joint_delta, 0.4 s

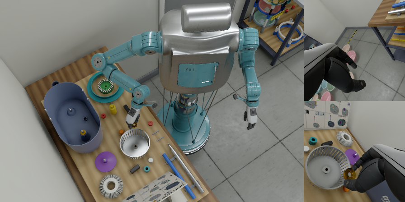R joints -12 61 -22 140 7 -91 90, 302 -347 198, 0 0 -100, 77 -64 0, 16, tips 15 25 124, 15 67 125, 7 45 62. L joints -19 14 3 138 6 -81 16, 320 280 189, 0 0 -100, -99 -13 0, 22, tips 15 -21 124, 15 -72 125, 6 -43 74. Torso joints 467. Base. Camera 979 -244 1775, -46 0 -89, 3 100 -2

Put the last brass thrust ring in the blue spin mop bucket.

R263588831495656460649485t500510498i502490497m500500500 Lt500500500i500500500m500500500 B500500500
